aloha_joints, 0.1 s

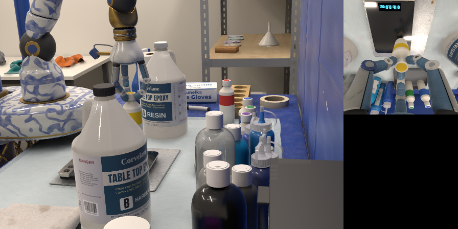R joints -8 19 -43 114 16 52 -102, 410 -187 208, 1 0 -100, 51 86 0, 22, tips 0 -17 146, 17 10 146, -17 10 145. Torso joints 578. Base. Camera 758 -1303 503, -20 94 -29, 98 19 -5
[-0.146, 0.327, -0.745, 1.997, 0.282, 0.909, -1.781, 0.15, 0.000, -0.017, 0.146, 0.017, 0.010, 0.146, -0.017, 0.010, 0.145, 0.578, 0.000, 0.000, 0.000]

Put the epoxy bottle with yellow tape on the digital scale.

[-0.129, 0.257, -0.827, 2.105, 0.241, 0.871, -1.872, 0.05, 0.000, 0.007, 0.132, -0.014, -0.008, 0.123, 0.013, -0.008, 0.123, 0.579, 0.000, 0.000, 0.000]
